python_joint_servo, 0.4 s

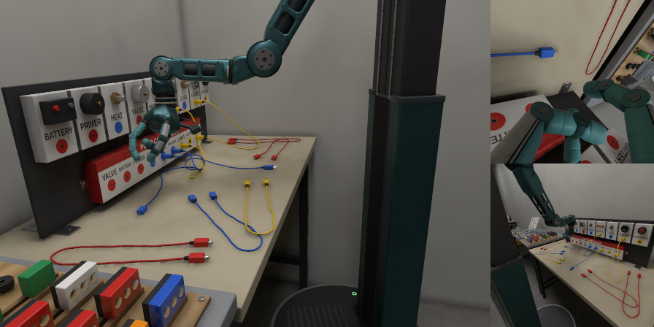R joints -2 25 70 4 -93 -65, 565 121 133, 27 65 -71, 27 65 71, 33, tips 0 27 114, 20 12 152, -21 12 152. Torso joints 818. Base. Camera 292 963 372, 3 -95 -30, -100 -1 -5
arm.servo_j([-0.037, 0.438, 1.222, 0.078, -1.619, -1.134])
arm.gripper.move(0.033)
arm.move_thumb(0.000, 0.027, 0.114)
arm.move_index(0.020, 0.012, 0.152)
arm.move_middle(-0.021, 0.012, 0.152)
torso.move(0.818)
base.move(0.000, 0.000, 0.000)

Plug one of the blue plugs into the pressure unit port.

arm.servo_j([-0.080, 0.523, 1.098, 0.083, -1.595, -1.252])
arm.gripper.move(0.034)
arm.move_thumb(0.000, 0.027, 0.113)
